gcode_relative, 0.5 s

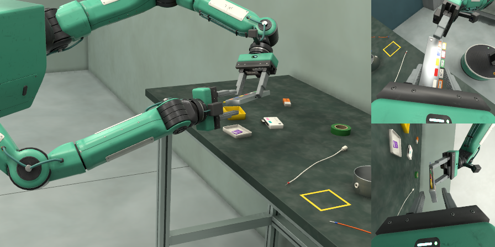R 669 333 1019, 28 96 -2, -22 8 97, 46. L 668 433 1022, 14 -70 -70, -98 2 -21, 57. Camera 1418 -1087 1553, -50 79 -35, 84 54 3

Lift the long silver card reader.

T1 G91 G1 X12.4 Y36.3 Z-1.2
T2 G91 G1 X0.4 Y0.1 Z-0.2 A0.0 B0.0 C0.0 S51.0
